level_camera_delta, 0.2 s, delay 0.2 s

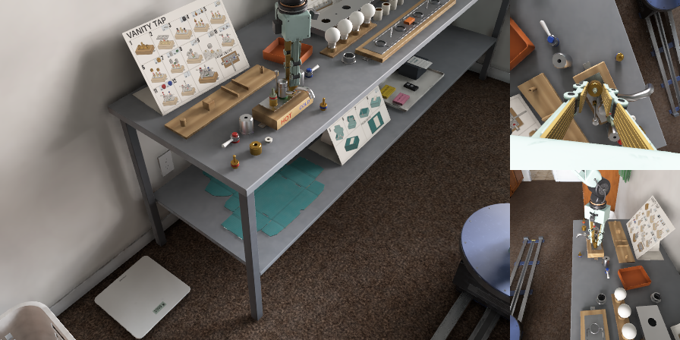R 81 928 1432, 0 100 0, 24 0 -97, 36. Base. Camera 1842, -3 69 72, 100 5 0

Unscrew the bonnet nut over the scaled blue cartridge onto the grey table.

R500500500500492500490 B500500500
